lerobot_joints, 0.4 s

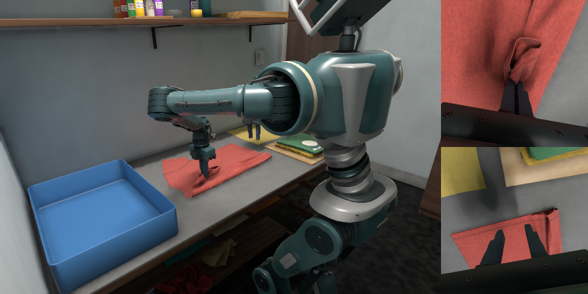R joints 71 26 -82 74 -104 89 -49, 527 -142 84, -6 -2 -100, -99 -12 7, 37. L joints 88 42 -118 96 -92 62 -29, 444 214 39, -5 -1 -100, -99 -12 5, 4. Torso joints 416. Base. Camera -380 723 570, 74 -54 -40, -60 -80 -4
{"right_j1.pos": 71.3, "right_j2.pos": 25.5, "right_j3.pos": -81.6, "right_j4.pos": 73.5, "right_j5.pos": -104.1, "right_j6.pos": 88.7, "right_j7.pos": -49.4, "right_grip.pos": 33, "left_j1.pos": 88.1, "left_j2.pos": 42.0, "left_j3.pos": -118.1, "left_j4.pos": 96.3, "left_j5.pos": -92.0, "left_j6.pos": 62.0, "left_j7.pos": -28.8, "left_grip.pos": 3, "t1.pos": 415.7, "forward.pos": 0.0, "left.pos": 0.0, "turn_left.pos": 0.0}

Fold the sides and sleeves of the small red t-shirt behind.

{"right_j1.pos": 71.3, "right_j2.pos": 25.5, "right_j3.pos": -81.6, "right_j4.pos": 73.5, "right_j5.pos": -104.1, "right_j6.pos": 88.7, "right_j7.pos": -49.4, "right_grip.pos": 33, "left_j1.pos": 86.7, "left_j2.pos": 38.4, "left_j3.pos": -115.7, "left_j4.pos": 86.3, "left_j5.pos": -82.5, "left_j6.pos": 67.8, "left_j7.pos": -38.2, "left_grip.pos": 0, "t1.pos": 415.7, "forward.pos": 0.1, "left.pos": 0.0, "turn_left.pos": 0.0}
